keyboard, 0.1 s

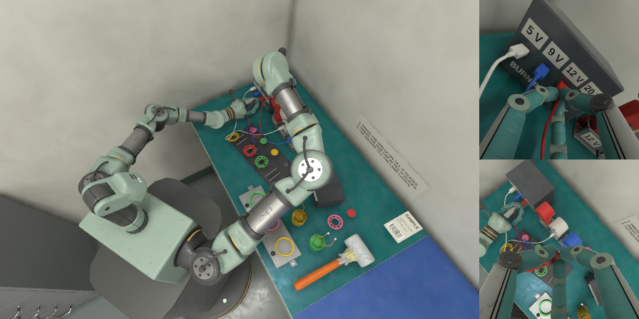R 89 717 637, 21 86 46, 74 17 -66, 8, tips 0 -14 146, 8 5 145, -11 7 146. L -2 1047 872, 80 20 57, 33 -93 -14, 1, tips 0 8 146, 8 -5 147, -6 -6 147. Base. Camera 1116, -7 88 46, 100 8 0

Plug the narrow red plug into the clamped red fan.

R> x8 L> x1 thumb 0 8 2 index 8 -4 3 middle -9 -5 3
